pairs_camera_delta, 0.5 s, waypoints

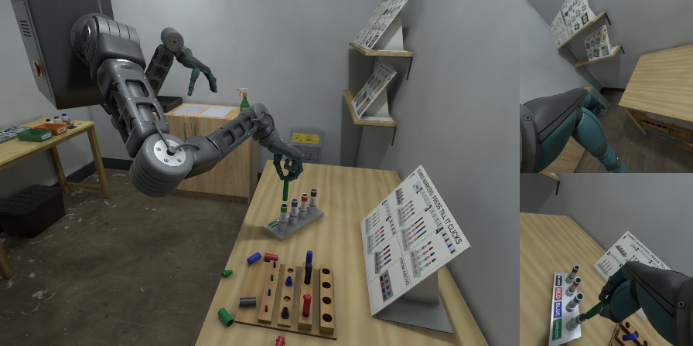R 85 10 960, -1 90 44, 100 -2 7, 8, tips 15 35 124, 24 56 125, 6 59 125, -10 43 55. L -235 -337 1228, -2 90 45, -76 28 -59, 96, tips 15 12 123, 21 -106 124, 4 -106 125, -13 -107 122. Camera 669, 2 -90 -44

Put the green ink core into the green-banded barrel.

R: position x=+0 y=+10 z=+8 rotation rx=+0.4 ry=-0.3 rz=-0.2 grip=-8 thumb thumb_x=+1 thumb_y=+10 thumb_z=-3 index index_x=-1 index_y=-5 index_z=-2 middle middle_x=+0 middle_y=-5 middle_z=-2 ring ring_x=+0 ring_y=-1 ring_z=+0 | L: position x=+0 y=+0 z=+0 rotation rx=-0.1 ry=+0.0 rz=-0.1
